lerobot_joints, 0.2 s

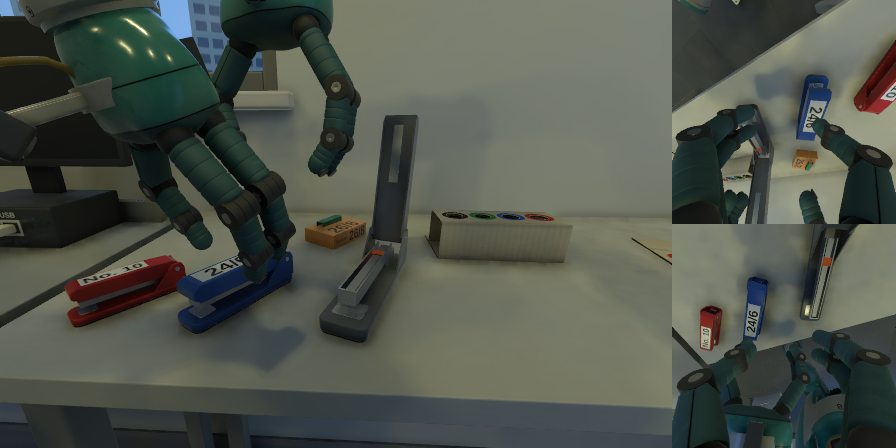R joints 131 54 -86 105 -65 83 19, 440 -45 147, -14 5 -99, -53 -85 4, 61, tips 0 -40 145, 12 39 147, -12 39 147. L joints 138 55 -104 129 -98 49 147, 413 1 85, 19 -30 -94, 77 64 -5, 63, tips 0 41 145, 12 -40 147, -12 -39 146. Torso joints 355. Base. Head -15 18. Camera 182 -24 170, 92 -25 -31, -26 -97 0
{"right_j1.pos": 130.6, "right_j2.pos": 53.7, "right_j3.pos": -86.0, "right_j4.pos": 104.9, "right_j5.pos": -65.3, "right_j6.pos": 82.9, "right_j7.pos": 18.9, "right_grip.pos": 49, "right_thumb_x.pos": 0.0, "right_thumb_y.pos": -39.7, "right_thumb_z.pos": 145.3, "right_index_x.pos": 11.5, "right_index_y.pos": 38.9, "right_index_z.pos": 146.8, "right_middle_x.pos": -11.5, "right_middle_y.pos": 38.9, "right_middle_z.pos": 146.9, "left_j1.pos": 137.7, "left_j2.pos": 54.9, "left_j3.pos": -104.1, "left_j4.pos": 128.9, "left_j5.pos": -97.6, "left_j6.pos": 49.2, "left_j7.pos": 146.6, "left_grip.pos": 50, "left_thumb_x.pos": 0.0, "left_thumb_y.pos": 40.5, "left_thumb_z.pos": 145.0, "left_index_x.pos": 11.5, "left_index_y.pos": -39.9, "left_index_z.pos": 146.7, "left_middle_x.pos": -11.5, "left_middle_y.pos": -39.2, "left_middle_z.pos": 146.2, "t1.pos": 355.3, "forward.pos": 0.0, "left.pos": 0.0, "turn_left.pos": 0.0, "pan.pos": -15.1, "tilt.pos": 18.0}

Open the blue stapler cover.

{"right_j1.pos": 127.7, "right_j2.pos": 46.9, "right_j3.pos": -87.8, "right_j4.pos": 100.2, "right_j5.pos": -69.0, "right_j6.pos": 78.8, "right_j7.pos": 21.1, "right_grip.pos": 48, "right_thumb_x.pos": 0.0, "right_thumb_y.pos": -39.6, "right_thumb_z.pos": 145.3, "right_index_x.pos": 11.5, "right_index_y.pos": 39.4, "right_index_z.pos": 146.6, "right_middle_x.pos": -11.5, "right_middle_y.pos": 39.1, "right_middle_z.pos": 147.0, "left_j1.pos": 136.8, "left_j2.pos": 60.4, "left_j3.pos": -106.5, "left_j4.pos": 129.6, "left_j5.pos": -96.9, "left_j6.pos": 47.6, "left_j7.pos": 139.4, "left_grip.pos": 50, "left_thumb_x.pos": 0.0, "left_thumb_y.pos": 40.8, "left_thumb_z.pos": 145.0, "left_index_x.pos": 11.5, "left_index_y.pos": -40.3, "left_index_z.pos": 146.8, "left_middle_x.pos": -11.5, "left_middle_y.pos": -39.8, "left_middle_z.pos": 146.1, "t1.pos": 356.0, "forward.pos": -0.2, "left.pos": 0.0, "turn_left.pos": 0.0, "pan.pos": -15.1, "tilt.pos": 18.0}
